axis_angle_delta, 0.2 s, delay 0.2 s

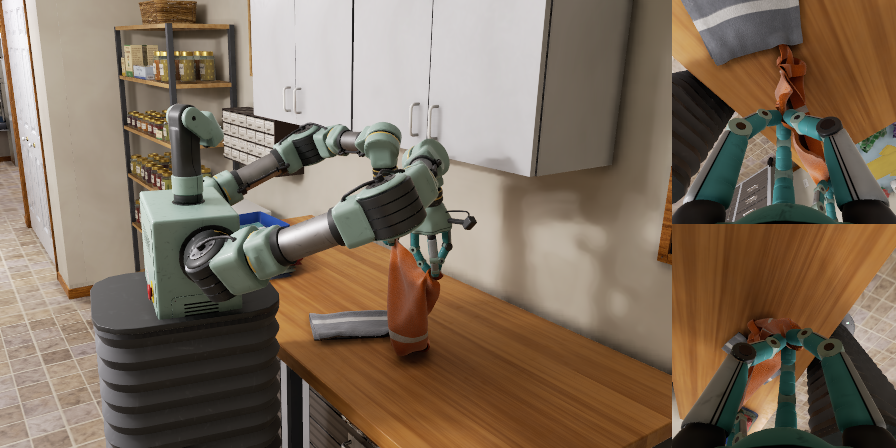R 505 -224 300, 15 4 -99, -99 -5 -16, 3, tips 0 -5 148, 12 4 148, -5 9 147. L 496 -35 310, 13 2 -99, 99 6 13, 0, tips 0 8 147, 7 -6 147, -6 -4 147. Base. Camera -159 -1338 765, 35 89 -28, 93 -36 1

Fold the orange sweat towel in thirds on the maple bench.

right position: -3.6 1.8 1.5; rotation: 0.17 -0.04 -0.98 14.6; gripper: 2.5; thumb: 0.0 2.5 -1.6; index: -3.0 -1.4 -2.3; middle: 2.3 -2.0 -2.2
left position: 1.4 1.3 1.6; rotation: 0.15 0.03 -0.99 14.9; gripper: 2.5; thumb: 0.0 -2.2 -1.4; index: -2.6 1.8 -2.2; middle: 2.7 1.6 -2.2
base: 0.0 0.0 0.0
